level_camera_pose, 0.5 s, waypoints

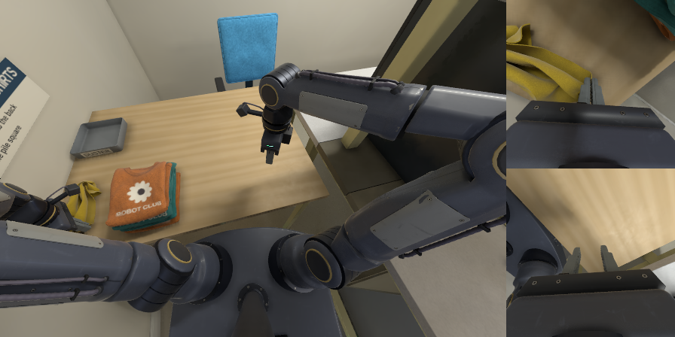R 56 422 314, 0 100 0, 26 0 97, 38. L -549 568 129, -1 100 0, 73 1 -69, 2. Base. Head -5 58. Camera 585, 0 85 53, 100 0 0
R514606329500600500526500597038 L363642282499600500573501431002 B500500500 E500500

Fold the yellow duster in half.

R514605329 L360618286486598512571518432000
